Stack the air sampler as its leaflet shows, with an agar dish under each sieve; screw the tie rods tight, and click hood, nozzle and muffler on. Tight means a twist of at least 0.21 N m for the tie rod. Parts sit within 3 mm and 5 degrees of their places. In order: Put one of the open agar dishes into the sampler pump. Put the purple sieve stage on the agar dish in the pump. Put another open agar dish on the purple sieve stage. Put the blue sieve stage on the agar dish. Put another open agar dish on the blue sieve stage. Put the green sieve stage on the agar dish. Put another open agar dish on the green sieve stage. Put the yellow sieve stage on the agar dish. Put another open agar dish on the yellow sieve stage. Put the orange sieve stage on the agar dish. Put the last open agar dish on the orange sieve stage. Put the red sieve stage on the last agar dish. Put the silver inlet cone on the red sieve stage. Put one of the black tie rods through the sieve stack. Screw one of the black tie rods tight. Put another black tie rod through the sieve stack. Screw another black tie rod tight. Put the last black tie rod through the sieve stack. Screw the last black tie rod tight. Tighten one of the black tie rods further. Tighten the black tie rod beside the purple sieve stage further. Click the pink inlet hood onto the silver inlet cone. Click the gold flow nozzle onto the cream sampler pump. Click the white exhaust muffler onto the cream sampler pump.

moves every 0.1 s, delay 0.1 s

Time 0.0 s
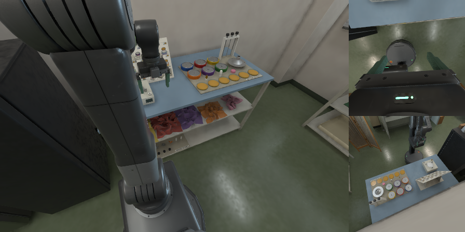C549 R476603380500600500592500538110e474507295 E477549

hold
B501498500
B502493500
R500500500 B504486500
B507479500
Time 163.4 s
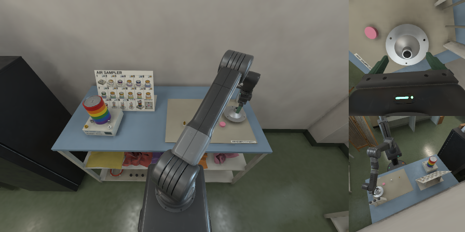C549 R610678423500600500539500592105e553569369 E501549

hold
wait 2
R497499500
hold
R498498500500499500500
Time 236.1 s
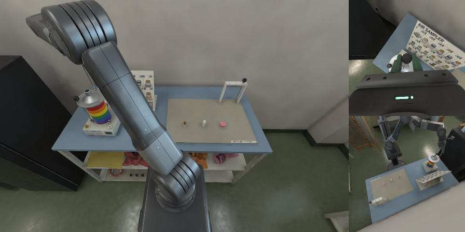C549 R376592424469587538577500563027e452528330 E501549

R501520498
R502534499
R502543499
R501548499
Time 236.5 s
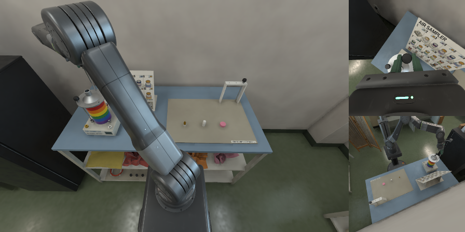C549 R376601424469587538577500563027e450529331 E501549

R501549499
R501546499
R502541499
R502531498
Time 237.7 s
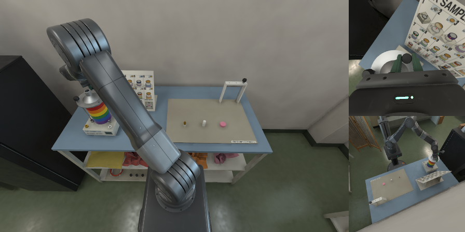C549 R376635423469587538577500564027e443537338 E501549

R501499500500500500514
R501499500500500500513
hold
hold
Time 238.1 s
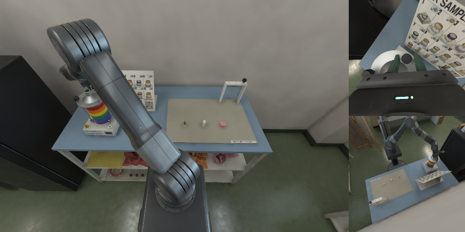C549 R376635424469587538577500564041e443538338 E501549

R501499498502490494500
R502499498506471485500
R501500498508458479500
R502500499507453478500
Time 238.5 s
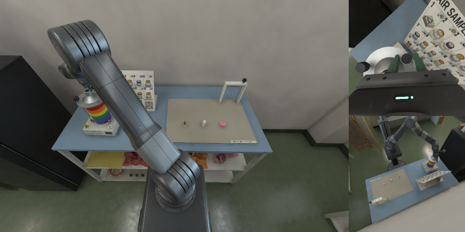C549 R376636423472590534556486582040e442538338 E501549

R501499499506452479500
R502499499506451480500
R502499498505451481500
R502499498504451483500
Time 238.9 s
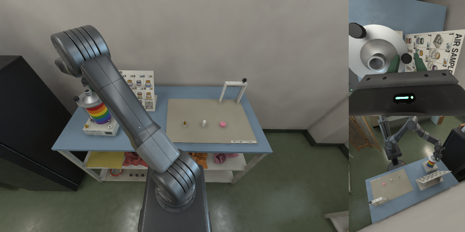C549 R376636423480595525482471594040e440542341 E501549

R501499498503450484500
R501499498502449485500
R502499498501449486500
R502500499500449488500
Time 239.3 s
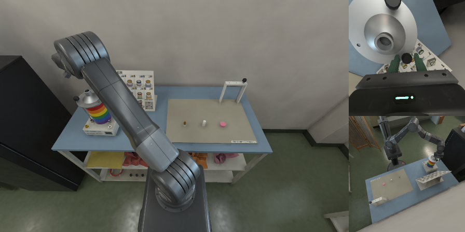C549 R376636423487598516418481554040e437546344 E501549

R501499499498448489500
R501499498497448490500
R502499498497448491500
R502499498496448493500
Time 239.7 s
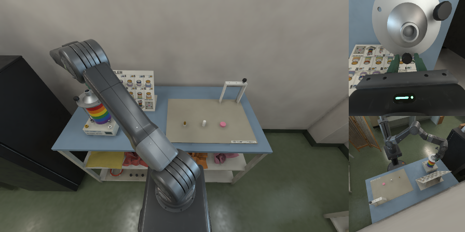C549 R377636423495600506402496481040e434553347 E501549

R502499498496460495500
R501499499498480498500
hold
hold
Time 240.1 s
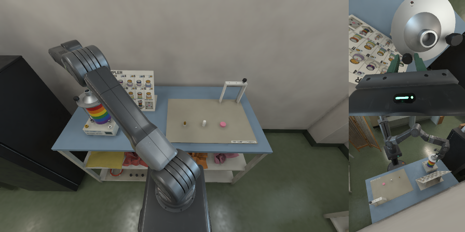C549 R377636422500600500421500439040e432558350 E501549

R501498499500502500484
R501499499500508500500
R501499499500527500500
R501499499500546500500
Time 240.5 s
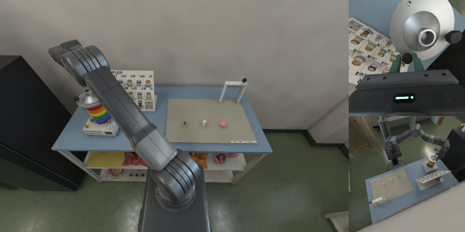C549 R377636422500600500415500447027e432558350 E501549

R502499499500555500500
R502499499500556500500
R502499499500556500500
R502499499500557500500
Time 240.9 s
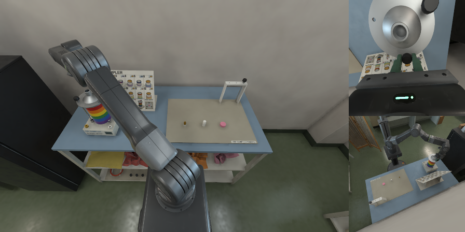C549 R377636422500600500403500524027e432558350 E501549

R502499499500557500500
R502499499500557500500
R502499499500557500500
R502499499500557500500
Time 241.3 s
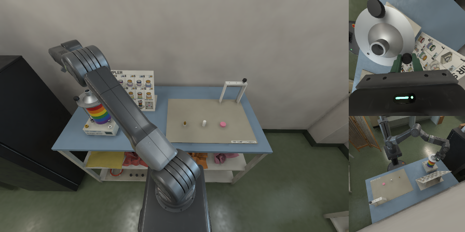C549 R377636422500600500453500588027e432558350 E501549

R502499499500556500500
R502499499500556500500
R502499499500557500500
R502499499500557500500
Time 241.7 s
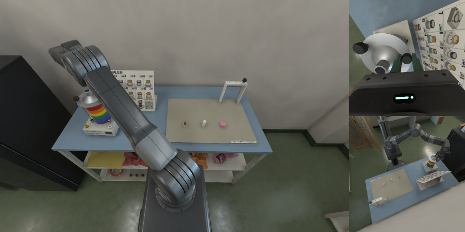C549 R377636422500600500535500594027e432558350 E501549

R502499499500557500500
R502499499500557500500
R502499499500557500500
R502499499500557500500
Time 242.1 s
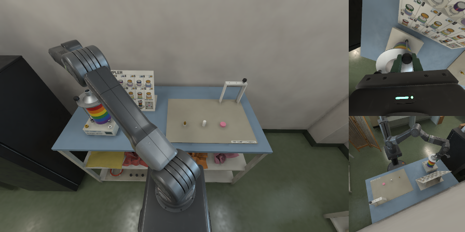C549 R377636422500600500593500536027e432558350 E501549

R502499499500557500500
R502499499500556500500
R502499499500556500500
R502499499500557500500
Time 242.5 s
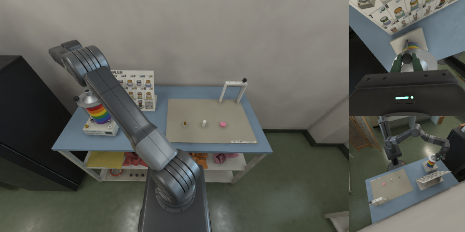C549 R377636422500600500589500455027e432558350 E501549

R502499499500557500500
R502499499500557500500
R502499499500557500500
R502499499500557500500
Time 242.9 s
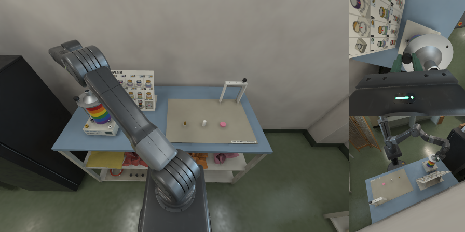C549 R377636422500600500525500403027e432558350 E501549

R502499499500557500500
R502499499500553500500
R502499499500533500500
R502499499500512500500
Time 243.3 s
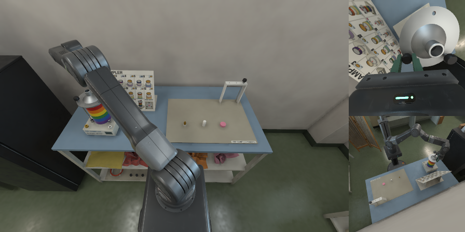C549 R377636422500600500450500414027e432558350 E501549

hold
hold
R502499499500498500515
R502499499500492500511
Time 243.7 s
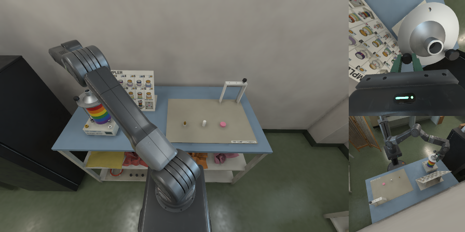C549 R377636422500600500446500416027e432558350 E501549

R502499499500473500500
R502499499500454500500
R502499499500444500500
R502499499500442500500
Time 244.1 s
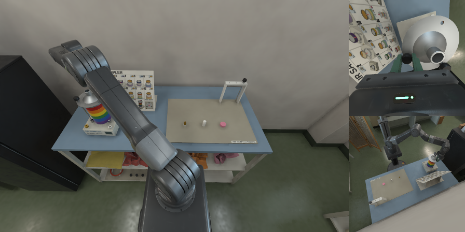C549 R377636422500600500489500401029e432558350 E501549

R501499499500442500500
R500499499500443500500
R500499498500443500500
R501498498500443500500
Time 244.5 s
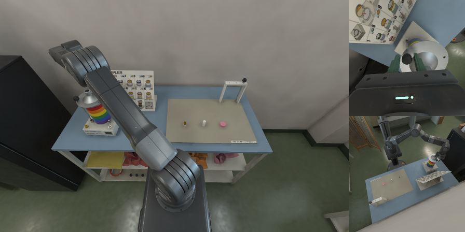C549 R377636423500600500568500427038e432558350 E501549

R501498499500443500500
R501499499500444500500
R501500499500444500500
R501499499500443500500
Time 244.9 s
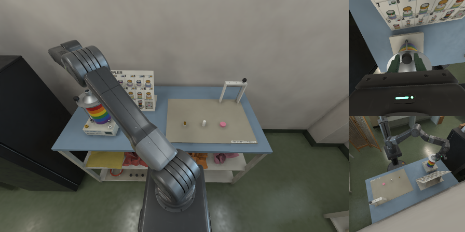C549 R377636422500600500600500502038e432558350 E501549

R501498499500443500500
R502499499500443500500
R502499499500443500500
R501499499500444500500
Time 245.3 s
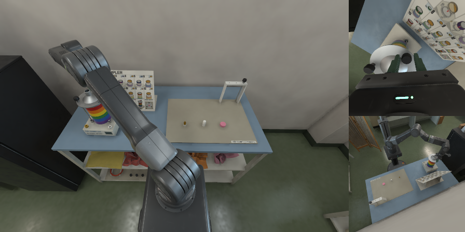C549 R377636422500600500565500576038e432558350 E501549

R500498499500444500500
R501499498500443500500
R501499498500443500500
R501499499500443500500
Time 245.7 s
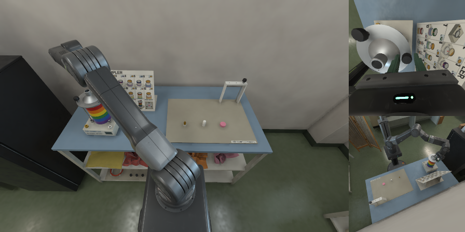C549 R377636422500600500486500599038e432558350 E501549

R501499499500443500500
R501499499500444500500
R501498499500444501500
R501499499500443501500
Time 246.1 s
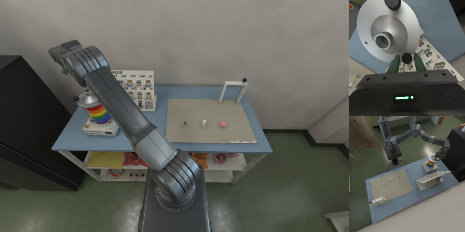C549 R377636422500600500417500556038e432558350 E501549

R502499499501443500500
R501499499501443500500
R501498499500443500500
R501499499500447500500
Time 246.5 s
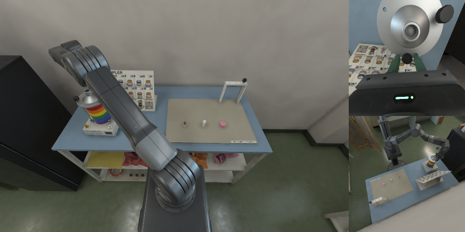C549 R377636422500600500403500474038e432558350 E501549

R501499499500467500500
R501499498500488500500
hold
hold
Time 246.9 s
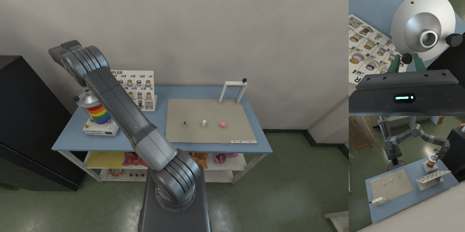C549 R377636422500600500421500438038e432558350 E501549

R501498499500502500486
R501498499500508500500
R501499499500527500500
R501499499500546501500
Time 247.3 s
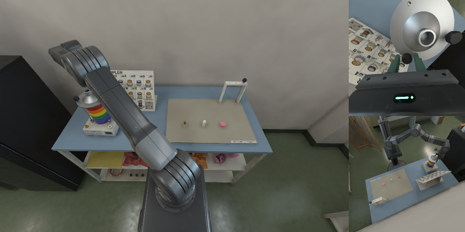C549 R377636422500600500415500447038e432558350 E501549

R501499499500554500500
R502499499500556500500
R502499499500557500500
R502499499500557500496
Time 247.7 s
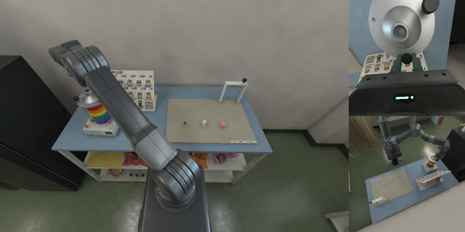C549 R377636422500600500403500524027e432558350 E501549

R502499499500557500500
R502499499500557499500
R502499499500557499500
R502499499500556500500
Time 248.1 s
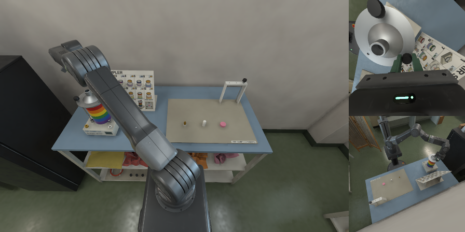C549 R377636422500600500453500588027e432558350 E501549

R502499499500556500500
R502499499500557500500
R502499499500557500500
R502499499500557500500
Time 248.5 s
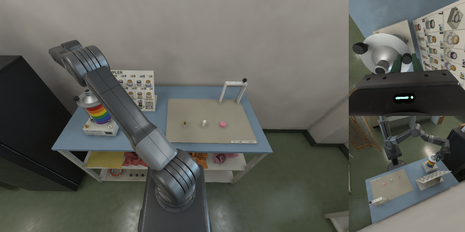C549 R377636422500600500535500594027e432558350 E501549

R502499499500557500500
R502499499500557500500
R502499499500557500500
R502499499500557500500
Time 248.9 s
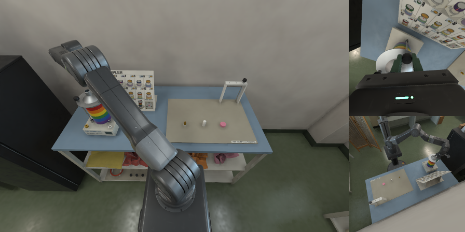C549 R377636422500600500593500536027e432558350 E501549

R502499499500556500500
R502499499500556500500
R502499499500557500500
R502499499500557500500
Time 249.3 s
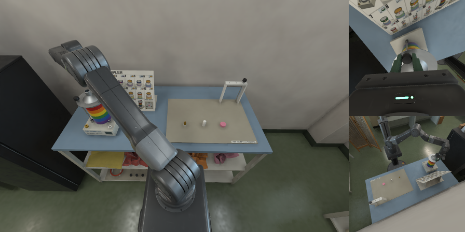C549 R377636422500600500589500455027e432558350 E501549

R502499499500557500500
R501499499500557500500
R501499499500557500500
R501499499500557500500
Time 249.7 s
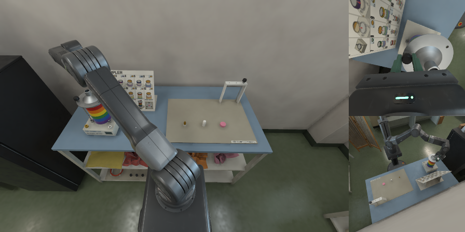C549 R377636422500600500525500403027e432558350 E501549

R501499499500557500500
R501499499500553500500
R501499499500533500500
R502499499500512500500
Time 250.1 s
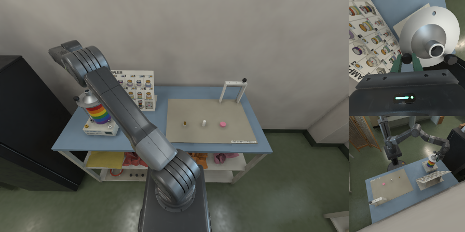C549 R377636422500600500450500414027e432558350 E501549

hold
hold
R501499499500498500515
R501499499500492500511
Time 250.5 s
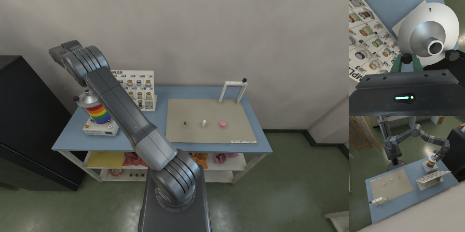C549 R377636422500600500446500416027e432558350 E501549

R501499499500474500500
R501499499500455500500
R501499499500445500500
R501499499500443501500
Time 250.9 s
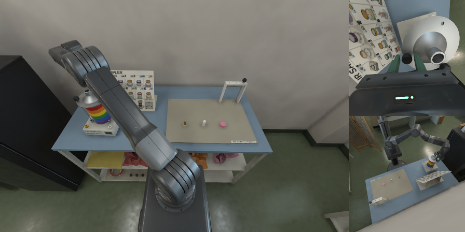C549 R377636422500600500490500400038e432558350 E501549

R501499499500443501500
R502498499500443500500
R501498499500443500500
R501499498500443500500
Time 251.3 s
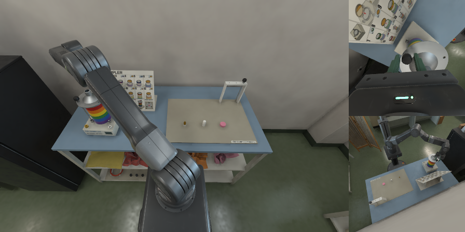C549 R377636422500600500568500427038e432558350 E501549

R501499498500444500500
R501499499500444500500
R501499499500443500500
R501499499500443500500
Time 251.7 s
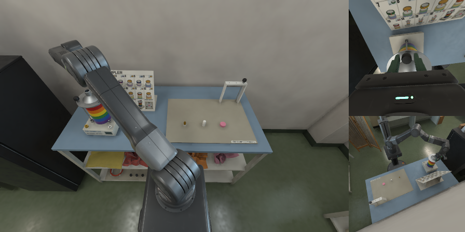C549 R377637422500600500600500502038e432558350 E501549

R501498499500443500500
R501499499500444500500
R501499499500444500500
R501499499500443500500
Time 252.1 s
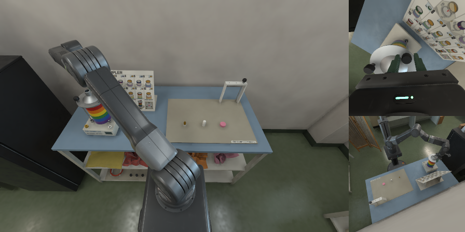C549 R377636422500600500565500576038e432558350 E501549

R501499499500443500500
R501499499500443500500
R501499498500443500500
R501499498500444501500
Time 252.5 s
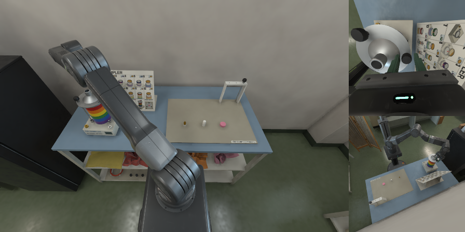C549 R377636422500600500486500599038e432558350 E501549

R501499499500444501500
R502498500501443500500
R501499499501443500500
R501499498500443500500
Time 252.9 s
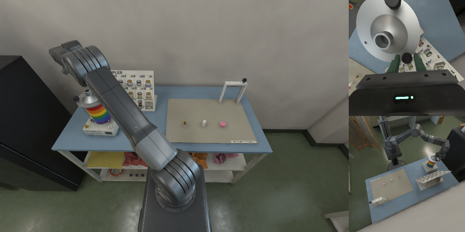C549 R377636422500600500417500555038e432558350 E501549

R501499499500444500500
R501498499500444500500
R501498499500443500500
R501499499500447500500
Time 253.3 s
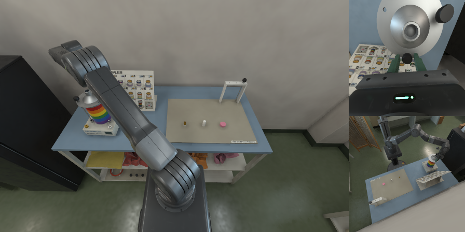C549 R377636422500600500403500475038e432558350 E501549

R501499499500467500500
R501499499500488501500
hold
R502499499500500500500
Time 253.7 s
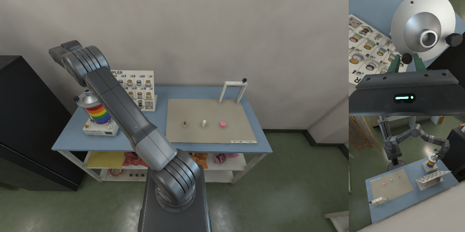C549 R377637422500600500421500439038e432558350 E501549

hold
R501499499500501500486
R501499499500502500500
R501499499500507500500
R501499499500526500500
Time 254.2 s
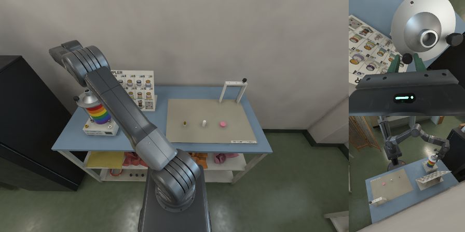C549 R377637422500600500420500440038e432558350 E501549

R501499499501546500500
R501499499501555500500
R502499499500556500496
R502499499500557500500
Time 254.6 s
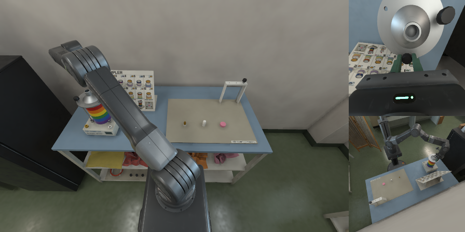C549 R377637422500600500400500492027e432558350 E501549

R502499499500557500500
R502499499500557500500
R502499499500557500500
R502499499500557500500
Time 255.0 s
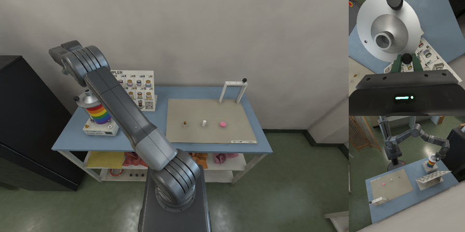C549 R377637422500600500428500569027e432558350 E501549

R502498499500557500500
R502499499500556500500
R502499499500556500500
R502499499500557500500
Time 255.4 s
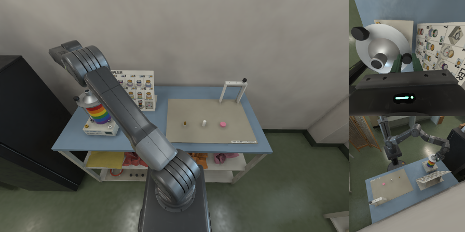C549 R377637422500600500504500600027e432558350 E501549

R502499499500557500500
R502499499500557500500
R502498499500557500500
R502499499500557500500
